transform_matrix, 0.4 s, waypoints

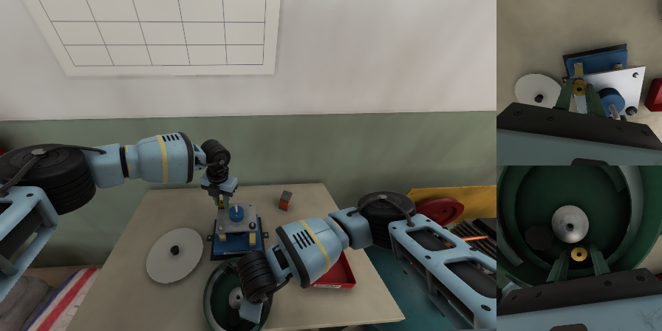R 261 -29 20, 1 -1 -100, 94 -33 1, 39. L 517 74 157, 0 0 -100, -38 -92 0, 25. Base. Camera 117 -4 624, 80 -4 -60, -4 -100 0
right matrix: 0.333 0.943 0.010 0.261 0.943 -0.333 -0.010 -0.029 -0.006 0.013 -1.000 0.020; gripper: 0.039
left matrix: 0.924 -0.382 0.000 0.517 -0.382 -0.924 0.002 0.074 0.000 -0.002 -1.000 0.157; gripper: 0.025
base: 0.000 0.000 0.000

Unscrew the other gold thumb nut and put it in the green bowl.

right matrix: 0.341 0.940 0.009 0.261 0.940 -0.341 -0.010 -0.029 -0.007 0.012 -1.000 0.046
left matrix: 1.000 0.003 0.003 0.517 0.003 -1.000 0.003 0.074 0.003 -0.003 -1.000 0.157; gripper: 0.000
